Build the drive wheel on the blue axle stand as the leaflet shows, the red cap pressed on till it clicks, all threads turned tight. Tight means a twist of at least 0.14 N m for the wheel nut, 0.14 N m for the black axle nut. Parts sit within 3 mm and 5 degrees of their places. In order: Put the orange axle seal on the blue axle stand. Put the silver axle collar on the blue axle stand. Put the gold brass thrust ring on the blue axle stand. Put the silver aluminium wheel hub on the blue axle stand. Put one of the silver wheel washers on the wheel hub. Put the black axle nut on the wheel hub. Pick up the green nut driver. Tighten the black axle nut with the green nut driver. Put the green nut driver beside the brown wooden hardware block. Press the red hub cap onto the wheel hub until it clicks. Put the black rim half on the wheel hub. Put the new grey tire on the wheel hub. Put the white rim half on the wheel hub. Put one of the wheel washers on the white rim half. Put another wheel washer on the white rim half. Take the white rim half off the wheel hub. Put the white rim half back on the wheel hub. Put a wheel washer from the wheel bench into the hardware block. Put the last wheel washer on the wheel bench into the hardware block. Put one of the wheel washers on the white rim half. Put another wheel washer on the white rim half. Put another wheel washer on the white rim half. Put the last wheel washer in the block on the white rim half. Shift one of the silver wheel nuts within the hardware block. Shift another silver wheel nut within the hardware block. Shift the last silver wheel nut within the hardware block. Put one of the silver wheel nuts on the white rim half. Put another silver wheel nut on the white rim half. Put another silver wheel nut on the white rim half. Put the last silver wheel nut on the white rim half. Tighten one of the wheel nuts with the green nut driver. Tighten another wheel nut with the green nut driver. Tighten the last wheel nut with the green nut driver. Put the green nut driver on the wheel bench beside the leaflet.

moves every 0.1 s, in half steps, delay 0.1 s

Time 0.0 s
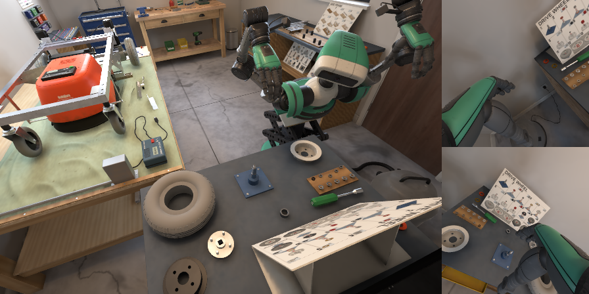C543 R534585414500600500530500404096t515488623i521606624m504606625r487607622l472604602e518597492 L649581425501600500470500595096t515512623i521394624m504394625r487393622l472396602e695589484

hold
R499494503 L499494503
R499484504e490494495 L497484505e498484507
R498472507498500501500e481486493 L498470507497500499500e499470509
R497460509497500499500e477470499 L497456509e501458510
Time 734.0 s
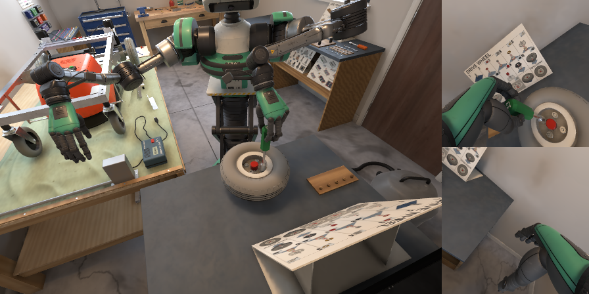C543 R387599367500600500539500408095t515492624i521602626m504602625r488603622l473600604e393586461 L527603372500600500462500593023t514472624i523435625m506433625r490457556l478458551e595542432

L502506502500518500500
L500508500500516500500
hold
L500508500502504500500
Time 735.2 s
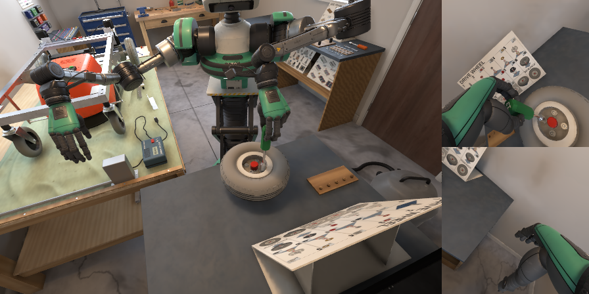C543 R387599366500600500539500408095t515492624i521602626m504602625r488603622l473600604e393586461 L527602372500600500474500597023t514472624i523435625m506433625r490457556l478458551e598542434

L500498502500468500500
L500500500500466500500
L500500500500468500500
L500500500500474500500
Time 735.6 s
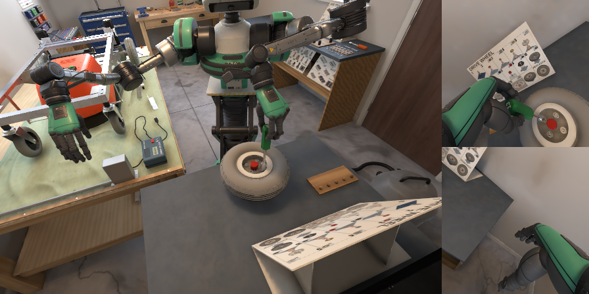C543 R387599367500600500539500408095t515492624i521602626m504602625r488603622l473600604e393586461 L527602372500600500454500589023t514472624i523435625m506433625r490457556l478458551e593542432

L500502502500484500500
L500504502
L500504500
L502504500500502500500
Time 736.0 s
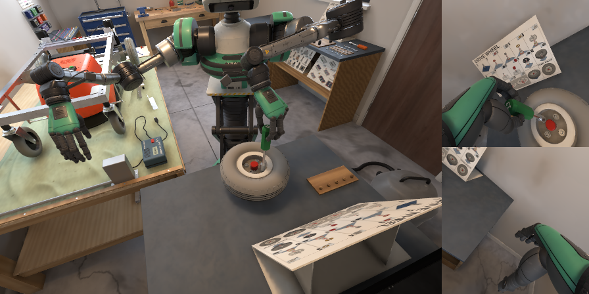C543 R387599367500600500539500408095t515492624i521602626m504602625r488603622l473600604e393586461 L527602373500600500445500584023t514472624i523435625m506433625r490457556l478458551e590542430

L502504500500508500500
L502504500500516500500
L500504500500520500500e512498508
L498504500500520500500
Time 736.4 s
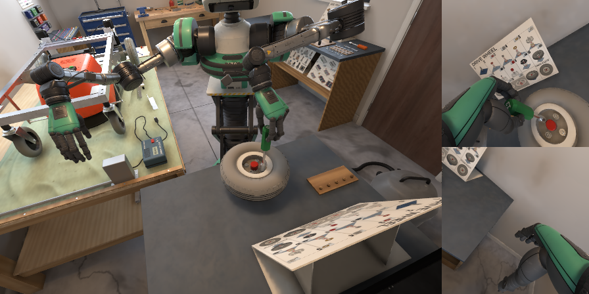C543 R387599367500600500539500408095t515492624i521602626m504602625r488603622l473600604e393586461 L527603372499600500451500587023t514472624i523435625m506433625r490457556l478458551e592542431

L498504500500520500500
L498504502500520500500
L500504504500520500500
L502504502500520500500
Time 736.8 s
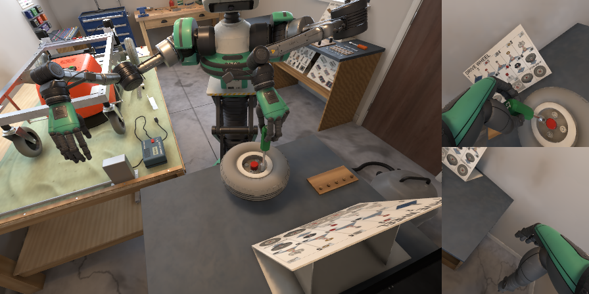C543 R387599367500600500539500408095t515492624i521602626m504602625r488603622l473600604e393586461 L527603372500600500464500593023t514472624i523435625m506433625r490457556l478458551e594542432

L502506500500518500500
L500508500500516500500
hold
hold
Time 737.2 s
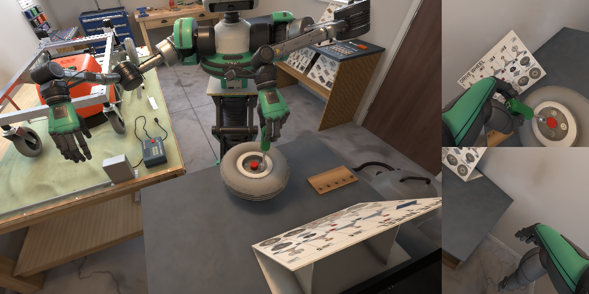C543 R387599367500600500539500408095t515492624i521602626m504602625r488603622l473600604e393586461 L527603373500600499475501597023t514472624i523435625m506433625r490457556l478458551e598543434

hold
L500498500502492500500
L502490500502484500500
L500482500500480500500
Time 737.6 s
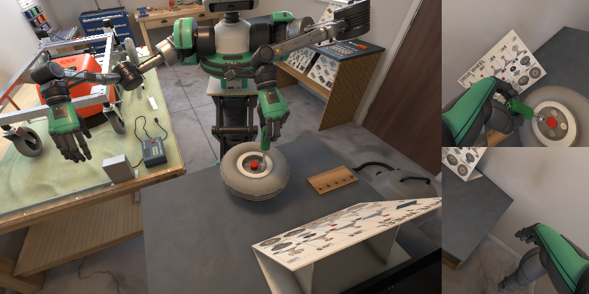C543 R387599367500600500539500408095t515492624i521602626m504602625r488603622l473600604e393586461 L527603373500600500472500596023t514472624i523435625m506433625r490457556l478458551e597543434

L500474500500480500500
L504476500500482500500
L512482500500486500500e494488502
L516490498e504492506
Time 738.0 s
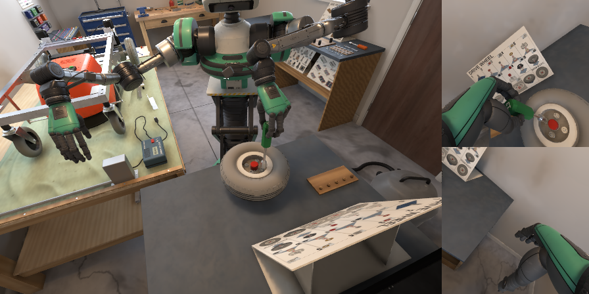C543 R387599367500600500539500408095t515492624i521602626m504602625r488603622l473600604e393586461 L528598372500600500459500591023t514472624i523435625m506433625r490457556l478458551e595541433

L520494496e510496508
L516498496
hold
hold
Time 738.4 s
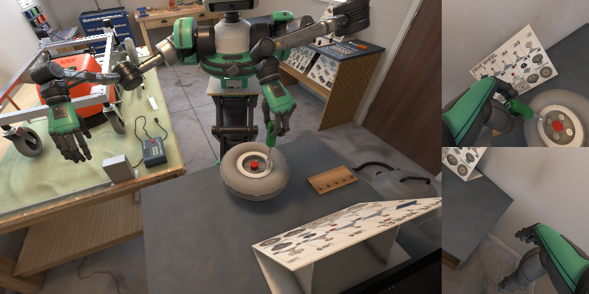C543 R387599367500600500539500408095t515492624i521602626m504602625r488603622l473600604e393586461 L531598371500600500458500591023t514472624i523435625m506433625r490457556l478458551e596540434

hold
hold
hold
L498500502
hold
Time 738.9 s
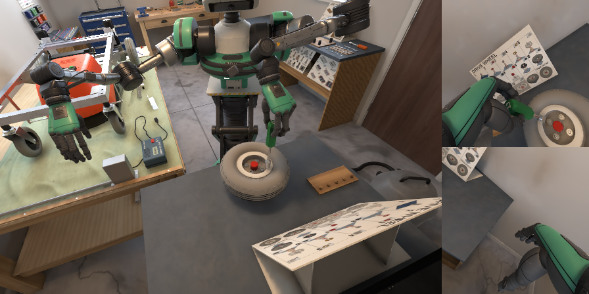C543 R387599367500600500539500408095t515492624i521602626m504602625r488603622l473600604e393586461 L531598371500600500458500591023t514472624i523435625m506433625r490457556l478458551e596540434

hold
L500498500
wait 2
L492498504
L482500506500502500500
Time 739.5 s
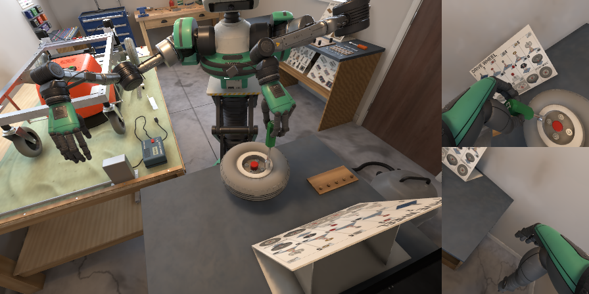C543 R387599367500600500539500408095t515492624i521602626m504602625r488603622l473600604e393586461 L531598371500600500458500591023t514472624i523435625m506433625r490457556l478458551e596540434

L480504508
L484510506
L492516504
L498518502500498500500
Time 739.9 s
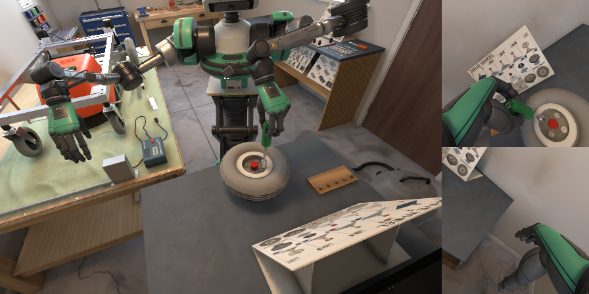C543 R387599367500600500539500408095t515492624i521602626m504602625r488603622l473600604e393586461 L527599373500600500459500591023t514472624i523435625m506433625r490457556l478458551e594540433

L502514500500486500500
L500510500500474500500
L500506500500478500500
L498504500
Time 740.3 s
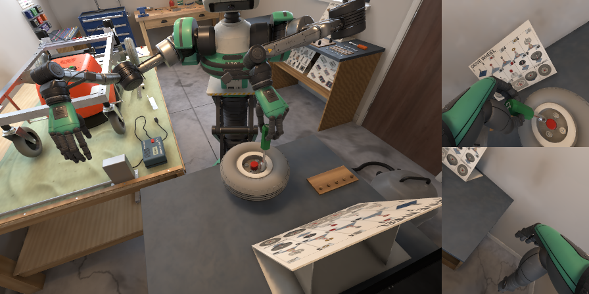C543 R388599367500600500539500408095t515492624i521602626m504602625r488603622l473600604e393586461 L527602373500600500450500587023t514472624i523435625m506433625r490457556l478458551e591541431

L500502500500506500500
L502502502500516500500
L502500502500518500500
L500500500500518500500e512498508
